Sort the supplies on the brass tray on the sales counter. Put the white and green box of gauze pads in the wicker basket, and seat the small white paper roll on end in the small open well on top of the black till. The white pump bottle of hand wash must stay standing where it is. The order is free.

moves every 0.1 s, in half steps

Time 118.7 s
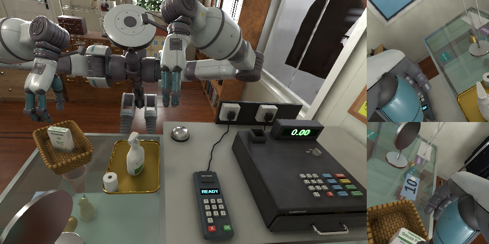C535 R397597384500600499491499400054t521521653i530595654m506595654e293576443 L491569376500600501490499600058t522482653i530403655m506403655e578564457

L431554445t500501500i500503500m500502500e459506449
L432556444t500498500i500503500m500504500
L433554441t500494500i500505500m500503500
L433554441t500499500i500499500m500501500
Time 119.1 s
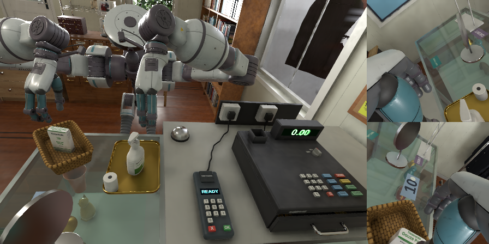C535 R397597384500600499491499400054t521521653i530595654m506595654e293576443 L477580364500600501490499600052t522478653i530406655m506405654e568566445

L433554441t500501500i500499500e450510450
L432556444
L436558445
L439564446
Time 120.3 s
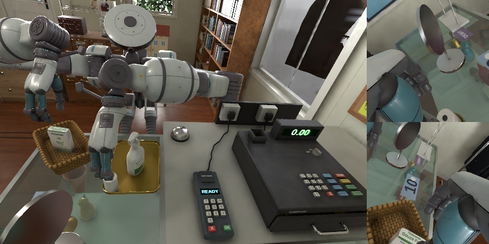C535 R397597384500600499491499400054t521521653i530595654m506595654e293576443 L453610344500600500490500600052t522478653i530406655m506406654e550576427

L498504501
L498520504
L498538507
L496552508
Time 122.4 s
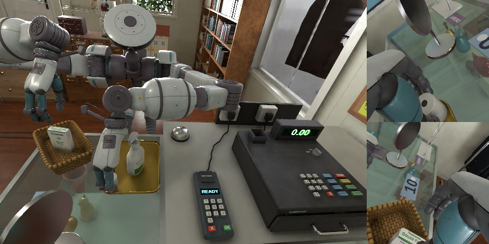C535 R397597384500600499491499400054t521521653i530595654m506595654e293576443 L452630346500600500490500600036t522472653i530415655m506416654e552586426

Lm500504500
Lt500497499i500503499m499500500
Lt500491499i500506499
Lt500489498i500507498m500500499
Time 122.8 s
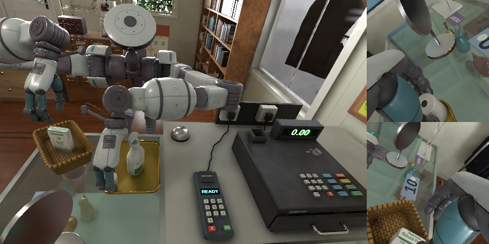C535 R397597384500600499491499400054t521521653i530595654m506595654e293576443 L452630346500600500490500600035t521472653i530416655m505417654e552586426

Lm501502499
Lt501491499
Li500507499
Lt502491499
hold
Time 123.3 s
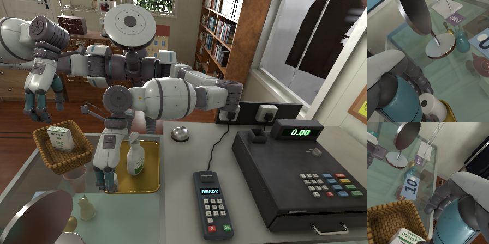C535 R397597384500600499491499400054t521521653i530595654m506595654e293576443 L452630346500600500490500600035t521471653i530416655m506417654e552586426

L500488500i499508498m500503499
L500468500t502490498
L500438500
L498412501e491456504
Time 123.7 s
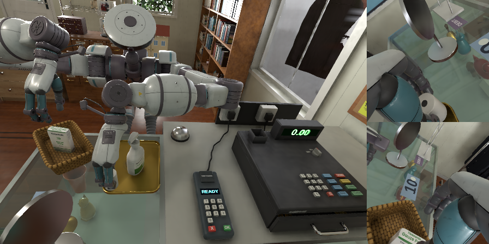C535 R397597384500600499491499400054t521521653i530595654m506595654e293576443 L452623346500600500490500600034t522471653i530416655m506417654e552583427

L498398501t501488498i500509498e486444505
L501390502e486440508
L510388503
L522390509
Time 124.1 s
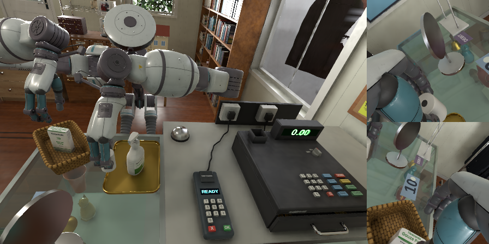C535 R397597384500600499491499400054t521521653i530595654m506595654e293576443 L453601346500600500490500600034t522471653i530416655m506417654e550572428

L541400514
L565418523e539468538
L587444532e559482548
L601468537e572498556
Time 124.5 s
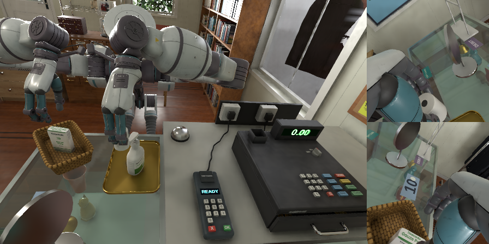C535 R397597384500600499491499400054t521521653i530595654m506595654e293576443 L465584351500600500490500600034t522471653i530416655m506417654e557565435

L606484538e576512558
L606492538e576518560
L606496538e574520564
L607498539e571522567
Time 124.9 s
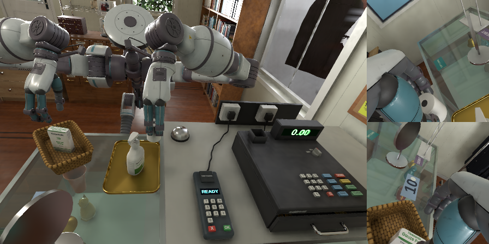C535 R397597384500600499491499400054t521521653i530595654m506595654e293576443 L487581359500600499490501600034t522471653i530416655m506417654e573569449

L607498539e568524569
L606498538e560520570
L606498538
L606496540
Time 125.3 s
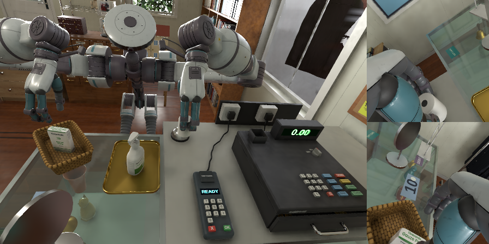C535 R397597384500600499491499400054t521521653i530595654m506595654e293577443 L510581367500600499490501600034t522471653i530416655m506417654e587574464

L606496540
L607496539e544524572
L606496538e540520573
L606496538t502488498e537518575
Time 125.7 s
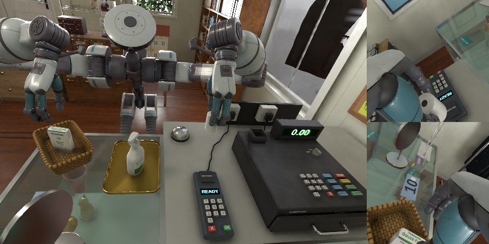C535 R397597384500600499491499400054t521521653i530595654m506595654e293576443 L532580375500600499490500600034t522471653i530416655m506417654e597580479

L607496539
L607496539
L607498539
L606498538
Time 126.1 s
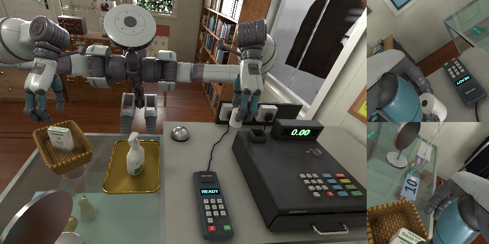C535 R397597384500600499491499400054t521521653i530595654m506595654e293576443 L555579383500600500490500600034t522471653i530416655m506417654e603585494

L605500539e518516564
L605506539
L595516536
L580532530
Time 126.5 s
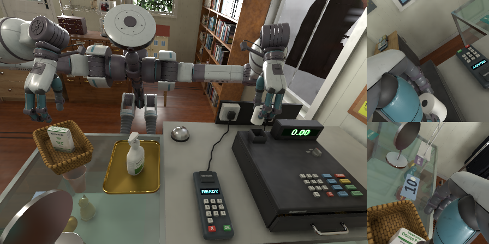C535 R397597384500600499491499400054t521521653i530595654m506595654e293576443 L574580390500600500490500600034t522471653i530416655m506417654e607590507

L557542519
L531546511
L511536504
hold
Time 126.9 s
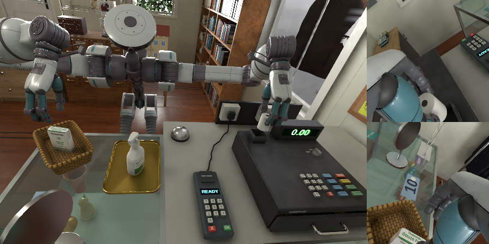C535 R397597384500600499491499400054t521521653i530595654m506595654e293576443 L585589394500600500490500600034t522471653i530416655m506417654e608594515

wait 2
L500500500
hold
L498504501
L497508502
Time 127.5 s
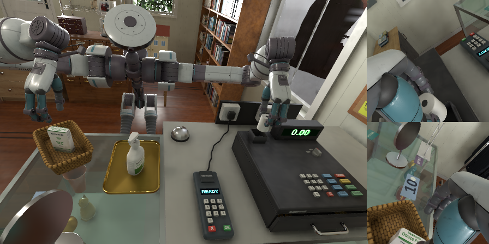C535 R397597384500600499491499400054t521521653i530595654m506595654e293576443 L585590394500600500490500600034t522471653i530416655m506417654e608594515

L498510504
L498510504
L497510502
L497510502
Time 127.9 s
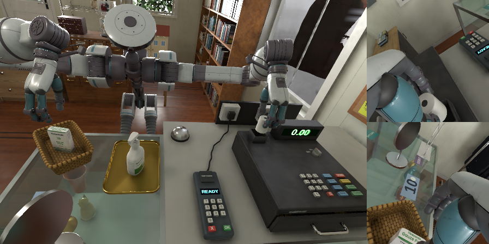C535 R397597384500600499491499400054t521521653i530595654m506595654e293576443 L584592395500600500490500600034t522471653i530416655m506417654e608595517

L498510501
L500510500
L500510500
L500512500
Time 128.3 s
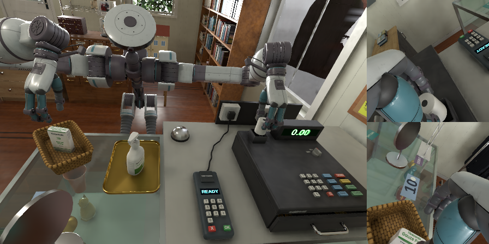C535 R397597384500600499491499400054t521521653i530595654m506595654e293576443 L584595395500600500490500600034t522471653i530416655m506417654e609596518

L500512500
L500510500
L500510500
L500510500
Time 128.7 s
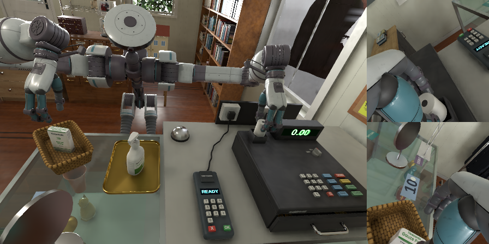C535 R397597384500600499491499400054t521521653i530595654m506595654e293576443 L584597395500600500490500600034t522471653i530416655m506417654e609596519

L500510500
L500510500
L498512501
L500512500
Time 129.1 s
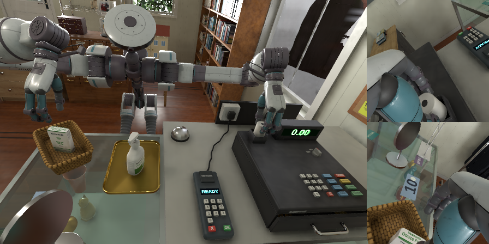C535 R397597384500600499491499400054t521521653i530595654m506595654e293576443 L584599395500600500490500600034t522471653i530416655m506417654e609597520

L500510500
L500510500
L500510500
L500510500
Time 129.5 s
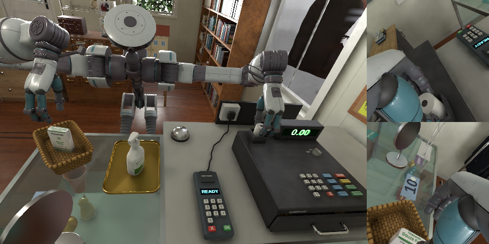C535 R397597384500600499491499400054t521521653i530595654m506595654e293576443 L584602395500600500490500600034t522471653i530416655m506417654e609597520

L500510500
L500512500
L500512500
L500500500
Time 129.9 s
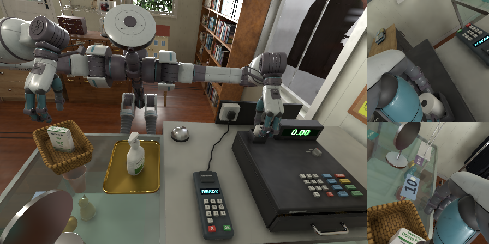C535 R397597384500600499491499400054t521521653i530595654m506595654e293576443 L584604395500600500490500600034t522471653i530416655m506417654e609598521

hold
hold
Lt503488497m499502500
hold
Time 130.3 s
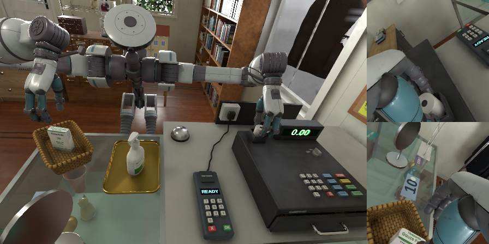C535 R397597384500600499491499400054t521521653i530595654m506595654e293576443 L584603395500600500490500600034t522471653i530416655m506417654e609598521

hold
L500500500t501489498
Lt500495499i500504499m500501500
Lt499500500i500499500m500499500
Lt500501500
Lm500499500
